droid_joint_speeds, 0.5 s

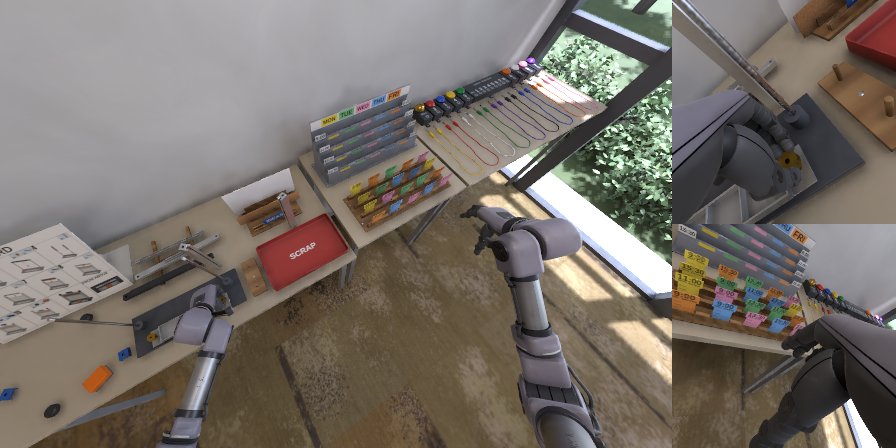R joints 8 35 117 30 -84 15, 500 -400 286, 0 0 -100, 100 0 0, 96, tips 15 -12 123, 26 105 124, 5 106 125, -16 106 122, -40 102 103. L joints -23 18 103 -8 -50 43, 345 408 48, 0 1 -100, -89 -46 0, 17, tips 16 -30 124, 22 -63 125, 5 -63 124, -12 -42 56, -28 -39 51. Torso joints 532. Base. Head 0 63. Camera 223 0 885, 45 0 -89, 0 -100 0

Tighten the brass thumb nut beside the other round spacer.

[0.00, 0.01, 0.00, 0.01, 0.00, 0.00, 0.00, 0.000, 0.000, 0.000, 0.000, 0.000, 0.000, 0.000, 0.000, 0.000, 0.000, 0.000, 0.000, 0.000, 0.000, 0.000, -0.02, 0.58, 0.02, 1.74, 0.21, -2.02, 0.97, -0.001, 0.021, 0.007, 0.000, -0.009, 0.002, 0.000, -0.007, 0.002, 0.000, 0.000, 0.000, -0.001, -0.002, 0.000, 0.000, 0.000, 0.000, 0.000, 0.00, 0.00]
